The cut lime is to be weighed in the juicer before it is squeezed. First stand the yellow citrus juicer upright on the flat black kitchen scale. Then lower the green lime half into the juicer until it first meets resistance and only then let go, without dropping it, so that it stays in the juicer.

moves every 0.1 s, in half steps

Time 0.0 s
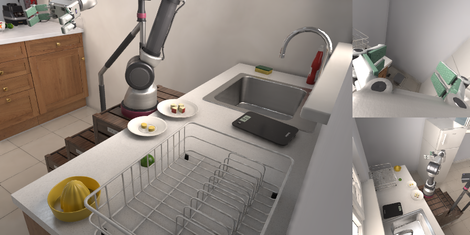C529 R398539469474527407403492525112

R498498502500500500497
R508510485502496500500
R522530458506492499493
R533546435510488499500
R538552425512486499489
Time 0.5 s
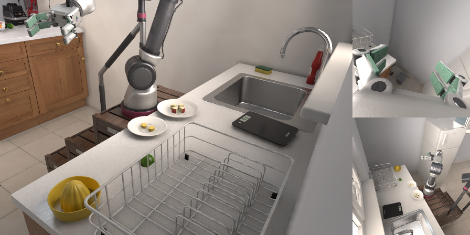C529 R403547458480532407402491518102

R540556420514484497500
R542556420514484497496
R542558420514484497500
R542558420512484497497
R542558418512484497500
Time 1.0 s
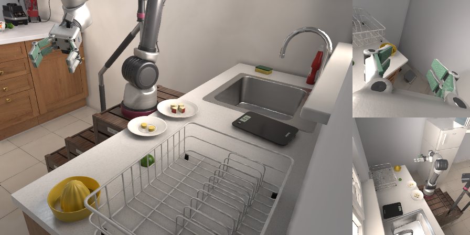C529 R414562436494544410400492502094

R542558418514484499496
R542556420514484499500
R540556420512484497497
R540556420512484497500
R542556418512482497496
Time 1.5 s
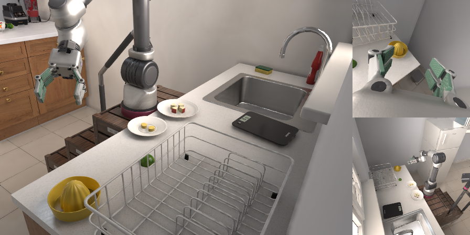C529 R423577415506554416401493489086

R542556418512482497500
R542558420512484497496
R542556420512484499500
R542556420512484499500
R538552425512486497500
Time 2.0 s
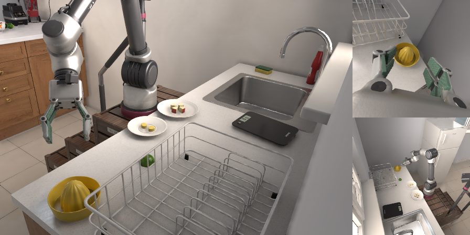C529 R435595390521565426404498471078

R533544435510488497500
R524528456506492499500
R510510483502496500497
R500498500
hold
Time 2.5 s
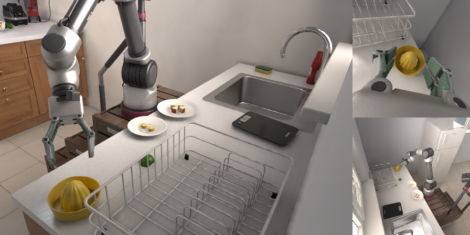C529 R439600383525568431406500466078

hold
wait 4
R500496502
R500494504
R497492506
hold
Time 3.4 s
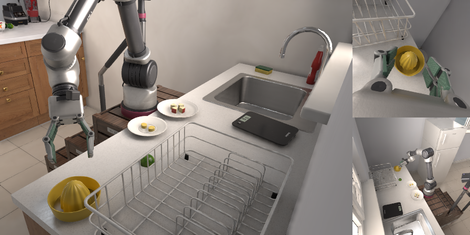C529 R439600383525567430406500466075

hold
hold
R506514480
R512532459
R515542453
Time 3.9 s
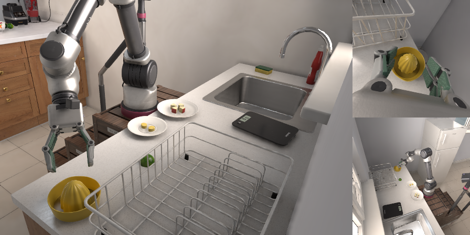C529 R441605377525568431406500466075

R514540461
R509536471
R506534482
R505530490
R505526494
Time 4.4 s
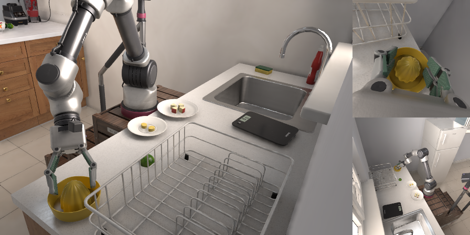C529 R443615370525567430406500466075

R500514498
R500504502
hold
R500496504500500500483
hold
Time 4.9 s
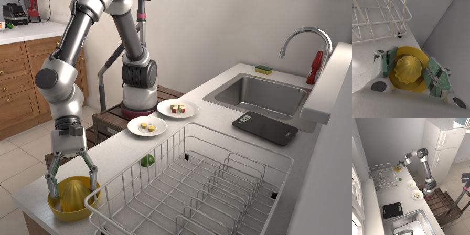C529 R443617370525567430406500466075

hold
hold
R500496502
hold
R500496502500500500494
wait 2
R500460502
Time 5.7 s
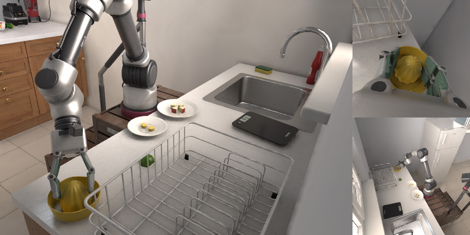C529 R443616370525568431406500466063

R500422502
R501398506
R505392507498498500500
R517388512498496500500
R528394519500494500500
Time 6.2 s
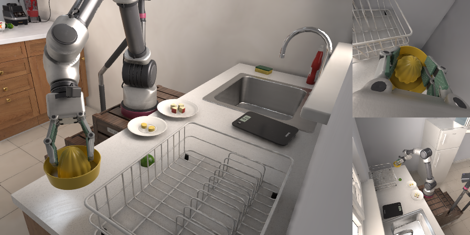C529 R445590371526568431407500464063

R545404531500490500500
R558418540498486500500
R571438549498484500500
R581458556500480498500
R587474559500478498500
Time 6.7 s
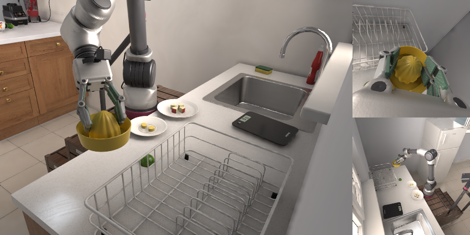C529 R463574383536568435412500452063

R588488561500478500500
R590498563500478500500
R590500563500476498500
R590502563500476498500
R590502563500476500500
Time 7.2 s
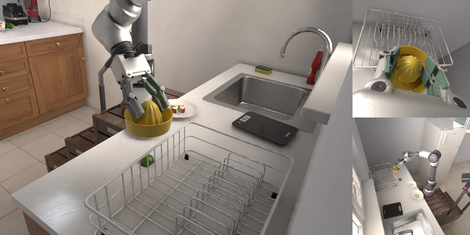C529 R485574397547567443423500437063

R590502563500476500500
R590502563500476498500
R590502563500476498500
R590500563500476498500
R590502563502476500500
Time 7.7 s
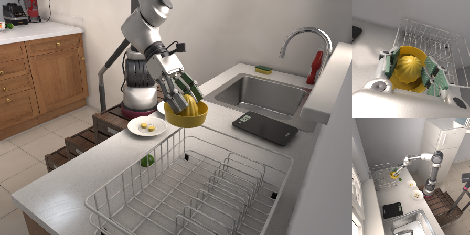C529 R510575413558567454438500422063

R590502563500476500500
R588502563500476498500
R588502563500476498500
R590500563500476498500
R590500563500476498500
